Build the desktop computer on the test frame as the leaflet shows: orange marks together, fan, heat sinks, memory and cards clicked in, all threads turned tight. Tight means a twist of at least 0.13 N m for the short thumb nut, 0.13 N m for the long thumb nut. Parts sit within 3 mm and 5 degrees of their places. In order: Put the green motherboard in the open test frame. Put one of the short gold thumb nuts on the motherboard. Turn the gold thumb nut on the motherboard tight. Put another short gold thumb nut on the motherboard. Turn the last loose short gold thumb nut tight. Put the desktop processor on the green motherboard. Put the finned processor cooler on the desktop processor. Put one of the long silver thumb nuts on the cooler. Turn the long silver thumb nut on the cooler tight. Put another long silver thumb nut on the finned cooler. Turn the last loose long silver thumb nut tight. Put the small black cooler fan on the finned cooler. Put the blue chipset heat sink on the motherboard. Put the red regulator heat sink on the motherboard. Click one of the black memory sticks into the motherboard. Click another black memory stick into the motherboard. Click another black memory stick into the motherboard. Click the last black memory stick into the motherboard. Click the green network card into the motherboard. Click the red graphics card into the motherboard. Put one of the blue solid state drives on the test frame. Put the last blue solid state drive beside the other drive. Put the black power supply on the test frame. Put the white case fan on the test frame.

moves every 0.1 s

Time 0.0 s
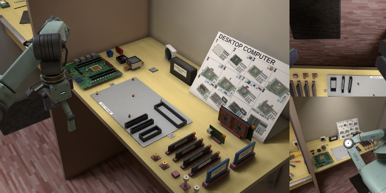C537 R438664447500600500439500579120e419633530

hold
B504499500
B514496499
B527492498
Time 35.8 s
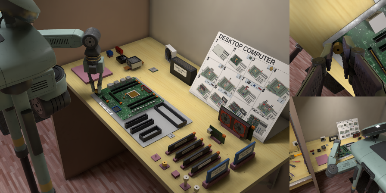C537 R448716561499600499599501486016e358663560

R501500500500562499500e502512504
R501500500500561499500e501504501
R501500500500560499500e500501500
R501500500500561500500e500502501
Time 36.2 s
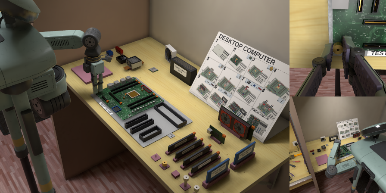C537 R448716561499600500551500414016e359667561

R501500500500562500500e500502501
R501500500500560500500e499500500
R500500500500561500500e500501500
R500500500500561500500e500498499
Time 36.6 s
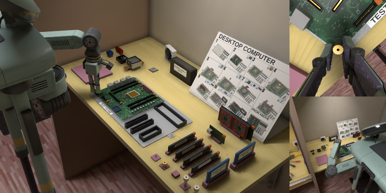C537 R448716561499600501464500407016e359667561

R500500500500561500500e500503500
R500500500500560500500e500499499
R500500500500560500500e500502500
R500500500500561500500e499503500
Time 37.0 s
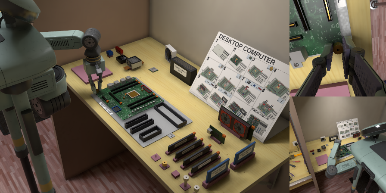C537 R448716561500600501404500471016e358668561

R500500500500560500500e500503500
R500500500500561500500e501505501
R500500500500560500500e499499499
R500500500500560500500
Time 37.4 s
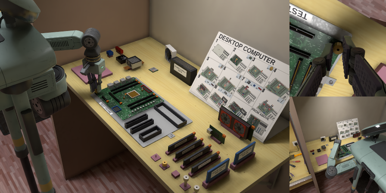C537 R448716561500600500412500547016e358669561

R500500501500555500510e501512503
R500500501500536500508
R500500500500513500500
hold
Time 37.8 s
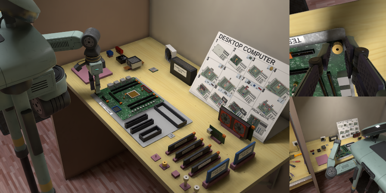C537 R448716561501600500458500591024e359672562

R500500500500496500500
R500500500500475500500
R500500500500452500500
R500500500500441500500
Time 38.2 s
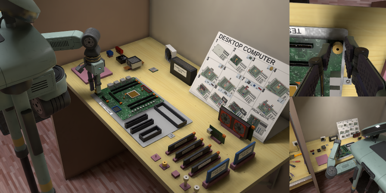C537 R448716561501600500438500578024e358669561

R500500500500439500500
R500500500500440500500
R500500500500439500500e499472491
R500499500500439500500
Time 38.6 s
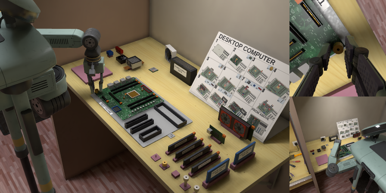C537 R448716561500600501401500488024e358658558

R500499500500440500500
R500500500500441499500e499483492
R500500500500441499500e500493496
R500500500500440500500e501498500
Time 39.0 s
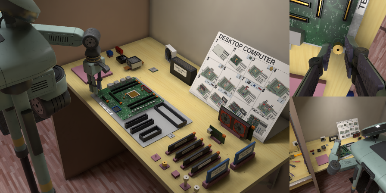C537 R448716561499600501446500416024e358650554

R500500500500439500500e501498500
R500500500500440500500e500504502
R500500500500439500500e500500500
R500500500500440500500e500503501
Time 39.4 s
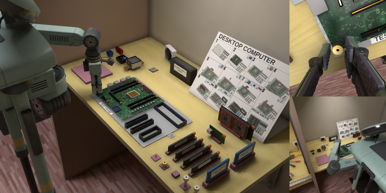C537 R448716561499600500533500406024e358650555

R499500500500440500500e499497498
R500500500500441500500e498499499
R500500500500440500500e499500499
R501500500500439500500e500503501
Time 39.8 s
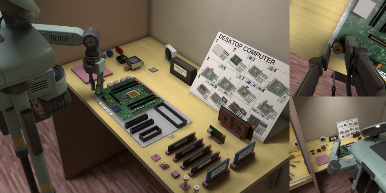C537 R448716561500600499594500466024e358650554

R500500500500439500500e499498498
R500500499500440500500e499499499
R500500499500439500500e498502500
R500500500500440500500e499499499
